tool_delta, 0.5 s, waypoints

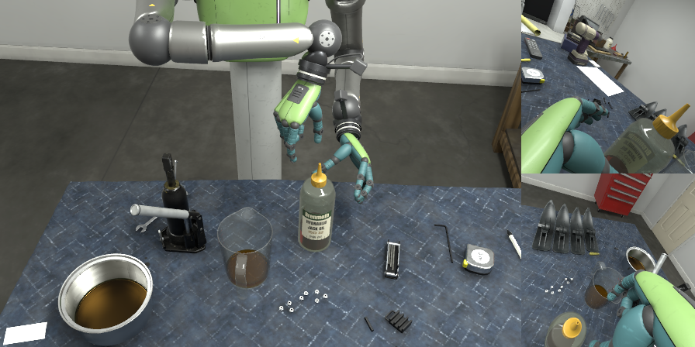R 76 714 829, 15 99 -8, -71 5 -70, 40, tips 15 9 124, 15 85 125, 6 43 74, -10 40 66, -22 39 59. L 156 857 865, -60 36 -71, -76 3 65, 96, tips 15 12 123, 21 -105 124, 4 -106 125, -13 -107 122, -28 -103 103. Camera 1006, -2 69 73, 100 2 0

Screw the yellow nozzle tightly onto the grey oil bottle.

R451516471507520500509t500494500i500506500m500500500l500500499 L506499469500500500500t500500500i500500500m500500500r500500500l500498500
